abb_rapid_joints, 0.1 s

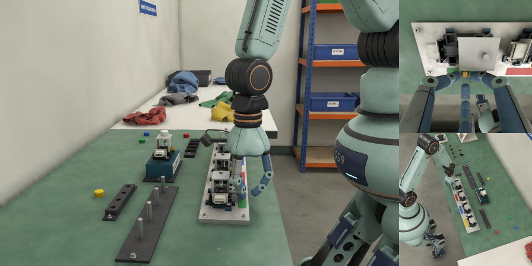R joints -16 33 122 -6 19 156, 373 115 34, -1 0 -100, -70 -71 0, 20, tips 0 -19 147, 16 9 146, -15 9 146. Torso joints 278. Base. Camera 576 793 364, -14 -95 -27, -99 15 -2
MoveAbsJ [-15.8,32.8,121.5,-5.6,18.6,155.7], vmax, fine, tool0;
g_MoveTo 20.4;
Set_thumb [0.0,-19.0,146.7];
Set_index [15.8,9.5,146.2];
Set_middle [-14.9,8.6,146.2];
Set_torso [278.0];
Set_base [0.0,0.0,0.0];

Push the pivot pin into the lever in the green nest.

MoveAbsJ [-16.0,32.0,123.6,-6.0,17.4,156.4], vmax, fine, tool0;
g_MoveTo 21.0;
Set_thumb [0.0,-19.2,146.7];
Set_index [15.7,9.3,146.5];
Set_middle [-15.9,9.4,146.5];
